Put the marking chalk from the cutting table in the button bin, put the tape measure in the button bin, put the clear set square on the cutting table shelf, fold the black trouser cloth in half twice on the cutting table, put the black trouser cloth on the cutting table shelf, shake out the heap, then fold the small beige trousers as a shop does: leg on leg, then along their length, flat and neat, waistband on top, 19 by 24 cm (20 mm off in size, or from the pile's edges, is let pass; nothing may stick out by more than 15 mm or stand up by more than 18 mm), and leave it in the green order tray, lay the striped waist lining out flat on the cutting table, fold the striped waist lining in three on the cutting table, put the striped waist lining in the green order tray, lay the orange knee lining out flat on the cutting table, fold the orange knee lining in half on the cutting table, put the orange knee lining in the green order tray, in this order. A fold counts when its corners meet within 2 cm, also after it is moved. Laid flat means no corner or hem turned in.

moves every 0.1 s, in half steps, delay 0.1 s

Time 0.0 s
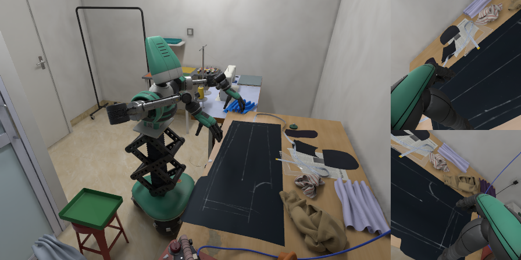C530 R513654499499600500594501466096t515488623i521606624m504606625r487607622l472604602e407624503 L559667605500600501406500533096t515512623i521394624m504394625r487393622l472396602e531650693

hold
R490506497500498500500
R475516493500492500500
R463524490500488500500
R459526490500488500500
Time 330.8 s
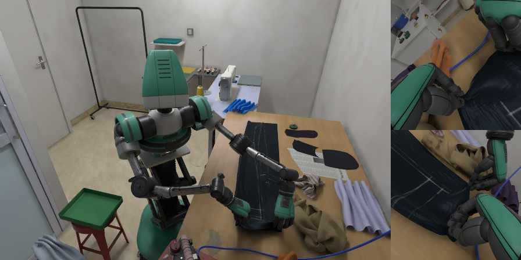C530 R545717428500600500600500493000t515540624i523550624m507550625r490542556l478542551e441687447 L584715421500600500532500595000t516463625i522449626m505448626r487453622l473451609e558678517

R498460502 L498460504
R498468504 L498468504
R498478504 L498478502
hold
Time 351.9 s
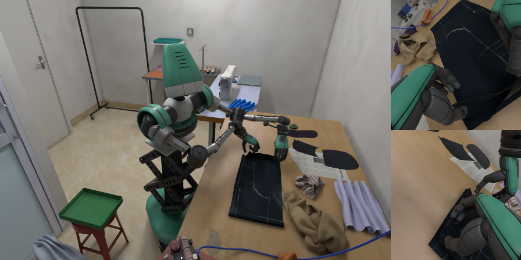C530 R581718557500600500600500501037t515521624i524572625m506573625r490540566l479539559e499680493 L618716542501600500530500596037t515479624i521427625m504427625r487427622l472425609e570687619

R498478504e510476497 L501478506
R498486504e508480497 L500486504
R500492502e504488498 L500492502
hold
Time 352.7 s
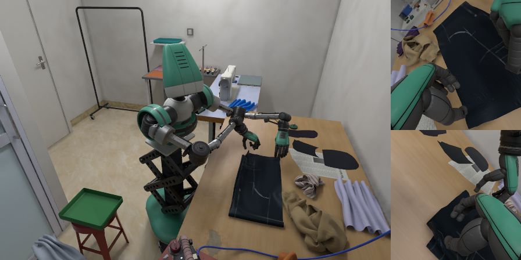C530 R581713558499600500600501501037t515521624i524572625m506573625r490540566l479539559e501674492 L619712543501600500530500595037t515479624i521427625m504427625r487427622l472425609e570686620

R509526505499502512500e516474514 L502540496500512500500
R509530505501504514500e516478518 L502544496500514500500
R509530505501504514500e512488523 L500542496500514500500
R508522503499502512500 L500536496500512500500
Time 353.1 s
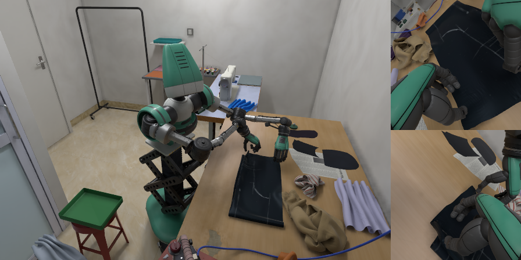C530 R583719559491600500600509500037t515521624i524572625m506573625r490540566l479539559e504669495 L619720542500600500538500592037t515479624i521427625m504427625r487427622l472425609e570687617

R504516504499500508500 L500526498500508500500
L500512498
R500502500 L500502500
R500500500
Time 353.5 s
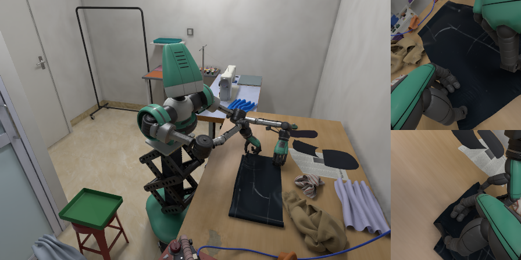C530 R584723559484599500599516499037t515521624i524572625m506573625r490540566l479539559e506669499 L619726542500600500544500590037t515479625i521427625m504428625r487427622l472425609e570687614

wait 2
Lt499499500
R498502500
R496506500
R494512503
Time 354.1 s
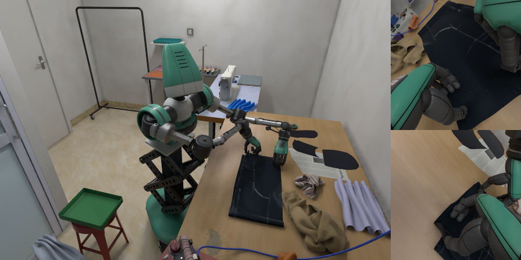C530 R583723559484599500599516499037t515521624i524572625m506573625r490540566l479539559e506669499 L619726542500600500544500590036t515479625i521427625m504428625r487427622l472425609e570687614

R490518503 Lm500499500
R484516504
R479508506
R475502507
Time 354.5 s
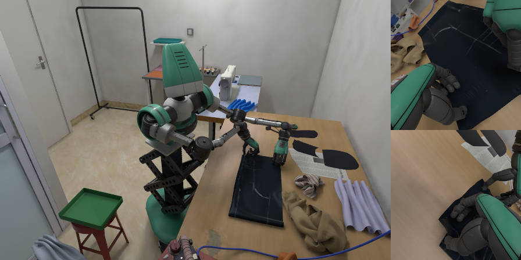C530 R581726560485599500599515499037t515521624i524572625m506573625r490540566l479539559e505671498 L619726542500600500544500590036t515479625i521427625m504427625r487427622l472425609e570687614

R473500507t500501500 Li501500500
R473500507t500505499i500498500m500498500r500500499
R473500507t501510499i500496500m500496500r500500497l500500497
R475500507t500499500i500501500m500500501r499500500l500500501 Lt500500499
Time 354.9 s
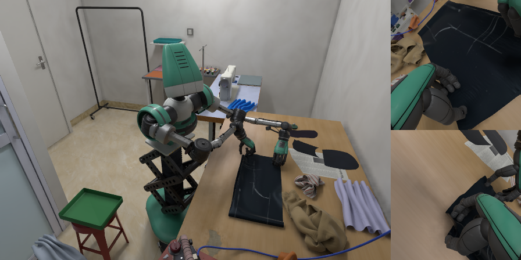C530 R575727562485599500599515499034t515523624i524572625m506572625r490540566l479539559e504672496 L619726542500600500544500590036t515479625i522427625m504427625r487427622l472425609e570687614

R475500507r500500501l500500501
R473500507i500502500 Li500501500
R473500507e497498490
R477496506e497496490 Li499501500r500501500l500501500
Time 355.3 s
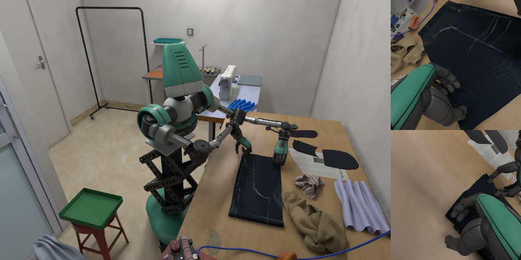C530 R569727563485599500599515499036t515522624i524573625m506573626r490540566l479539560e502673494 L619726542500600500544500590036t515479624i522428625m504427625r487427622l472425609e570687614

R480490504e499494492 Lt500496500i499502500m500501500r500505500l500505500
R484482502m500498499 Lt501492499i499504499m500502499
R486478499 Lt501491499i500505499m500503500
R488474499 Lt500495500r500502500l500502500
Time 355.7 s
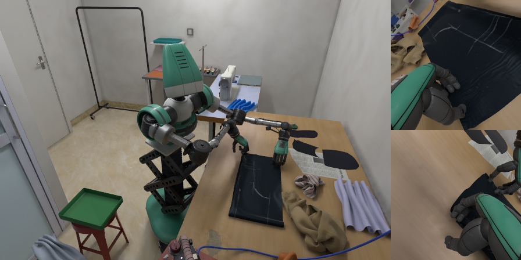C530 R565724564485599500599515499036t515521624i524572625m506573625r490540566l479539560e502672492 L619726542500600500544500590030t515474623i521430625m504428625r487432622l472430610e570688614

R488474499 Lt500499500i500502500r500502500l500502500
R490478499 Lt500502500m500501500r500503500l500503500
R492484499 Lt500502501m500502500r500503500l500503500
R496490500 Lt500502501m500501500
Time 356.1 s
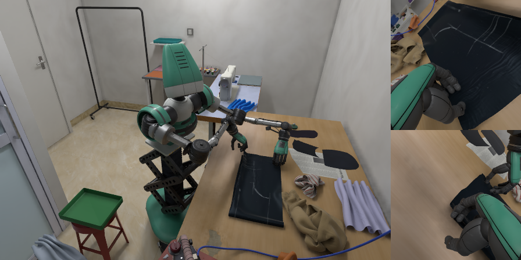C530 R563719564485599500599515499036t515521624i524572625m506572625r490540566l479539560e502670490 L619726542500600500544500590025t516472623i521432625m504430625r487434622l472432610e570688614

R498494500 Lt500502501
Lm500501500r500501500l500501500
hold
hold
R494494485500502498500 L500494500500498500500
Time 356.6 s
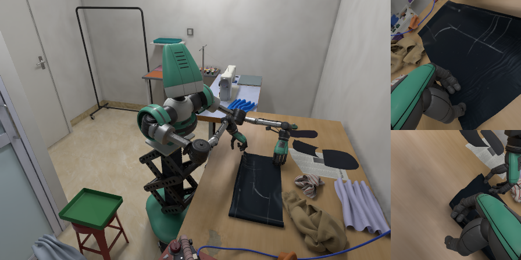C530 R563718563484599500599516499036t515521624i524572625m506572625r490540566l479539560e502670490 L619726542500600500544500590026t515473624i521433625m504431625r487436622l472434610e570688614

R488486465500504496500 L498486500500496500500
R482476444501504492500 L496476500500494500500t500501500
R476470428501504490500 L494468501500492500500t500505500i500495500m500496500r500490500l500491500
R473468420499504488500e450482431 L494466501500492500500i500495500
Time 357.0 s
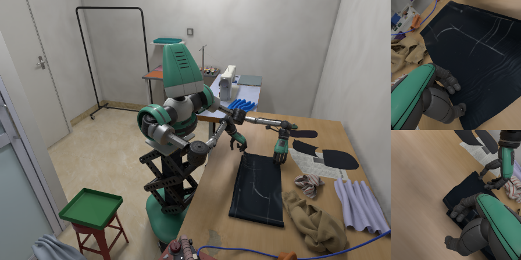C530 R561716559487599500599513497036t515521624i524572625m506572625r490540566l479539560e498669484 L619724542500600500542500591026t515474624i521433625m504432625r487437622l472434610e570688615

R475468418499506490500e445480433 L496466502500492500500i500496500
R475468420499506490500e441482438 L496466502500492500500
R475470420499504490500 L494468503500490500500e502492518
R479476418499504492500 L484474502500484500500
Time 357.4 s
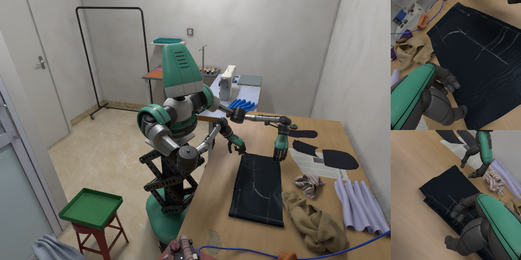C530 R555709540496600501600504493036t515521624i524572625m506572625r490540566l479539560e486666469 L618716542500600500536500593035t515478624i521428625m504428625r487427622l472426610e570686618

R485482415500506496500 L476478505500478500500
R489490415500508500500 L470484505500472500500
R491494412498508500500 L466486506500470500500
R491498412498506500500 L464488506500468500500
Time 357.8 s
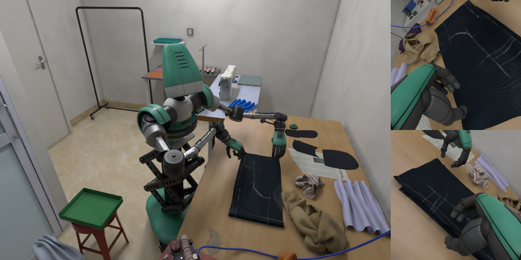C530 R552705522500600500599500488036t515521624i524572625m506572625r490540566l479539560e471664459 L614711543501600500521500598035t515479624i521428625m504428625r487427622l472426610e568687625

R491496412500506500500e437488474 L464488506500468500500
R491496412500508500500e439486478 L464486506498470502500
R493496412500508500500e444488484 L462486506498470502500
R493496412500508500500e446490488 L464488506500468500500
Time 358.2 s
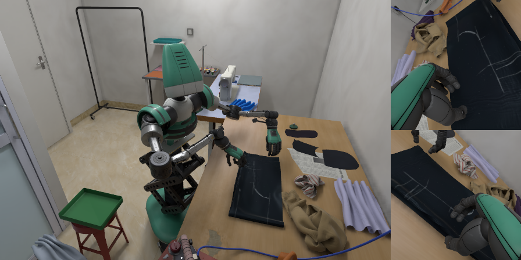C530 R550704503500600500599500483036t515521624i524572625m506572625r490540566l479539560e458662454 L606709544500600500498500600035t515479624i521428625m504428625r487427622l472426610e565689634

R493494410498508500500 L464488506500468500500
R491496410498508500500 L464486506500468500500
R491498414500506502500 L464488506500468502500
R494504422500506502500 L462496506502468502500
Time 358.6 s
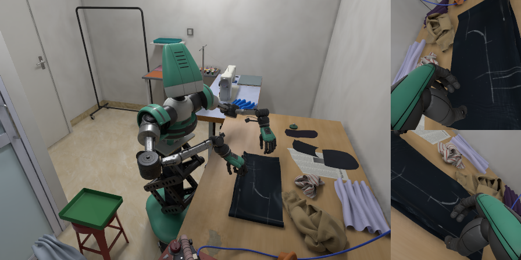C530 R548703484500600500598500478036t515521624i524572625m506572625r490540566l479539560e447660452 L598706546501600500474501597035t515479624i521428625m504428625r487427622l472426610e562689641

R497512432500506504500 L460506506504468504500
R496518440501506506500 L461512508505468506500
R496520444501506506500 L461514508505468506500
R496520444503506506500 L460516506506468503500
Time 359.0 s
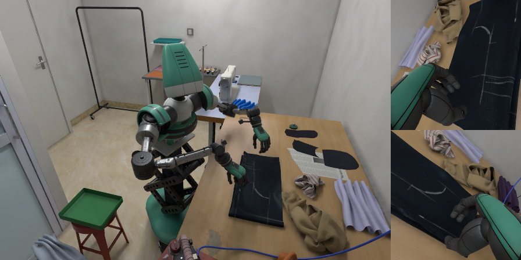C530 R546706469497600501596503474036t515521624i524572625m506572625r490540566l479539560e442660451 L590707547499600502452498588035t515479624i521428625m504428625r487427622l472426610e560689644

R496522442503506506500 L460516506506468503500
R498522442501506506500 L460516506507468505500
R498520446501506506500e504498500 L460514506505468506500
R498516458500504504500e502496500 L468512505504474504500
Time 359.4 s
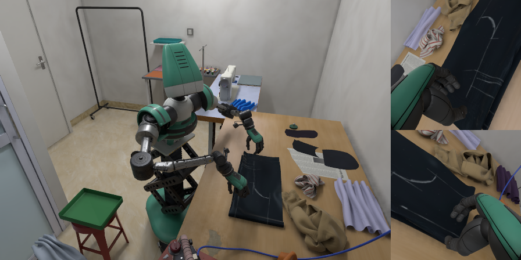C530 R545710458493600503595507470036t515521624i524572625m506572625r490540566l479539560e441661452 L583710549496600505435494576035t515479624i521428625m504428625r487427622l472426610e558692644

R497512468500502504500 L478508504504482502500
R498506484500502502500 L488504503502490502500
hold
R500498500
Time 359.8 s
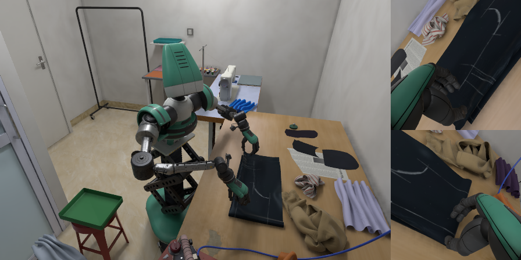C530 R544713450490599504594511468036t515521624i524572625m506572625r490540566l479539560e441661452 L577713550492600506423490563035t515479624i521428625m504428625r487427622l472426610e557694642

hold
R500500500 L498500500
R500508504 L498506498
R501518508 L496516498
R501528512 L496526498
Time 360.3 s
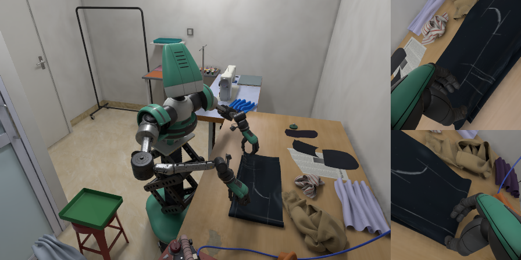C530 R544714450490599504594510467036t515521624i524572625m506572625r490540566l479539560e441661452 L576713550492599506423490562035t515479624i521428625m504428625r487427622l472426610e557694642

R503534514 L496532498
R504538516 L494534499
R504540516 L494534499
R501532514 L494528499
